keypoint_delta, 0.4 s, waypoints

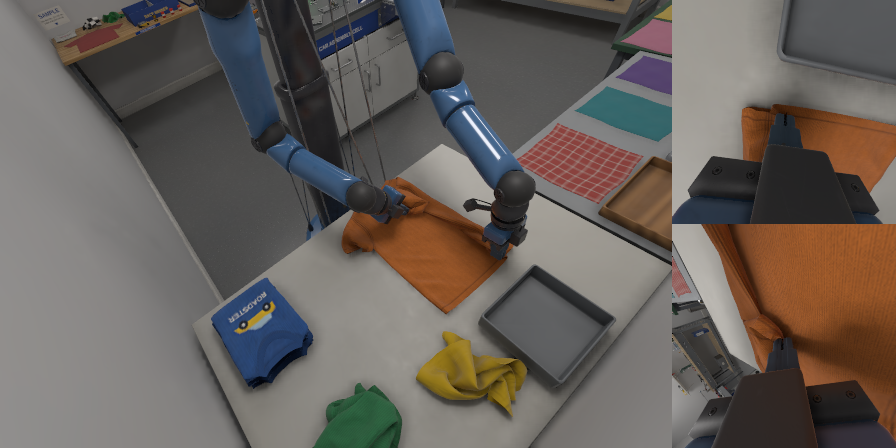R 78 768 634, 50 77 40, -60 64 -48, 2. L 299 764 456, 5 100 -7, -79 0 -62, 3. Base. Camera 796, -13 78 61, 99 16 0

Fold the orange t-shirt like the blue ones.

R495499495498503498503498503 L481500489504500490511499495 B500500500
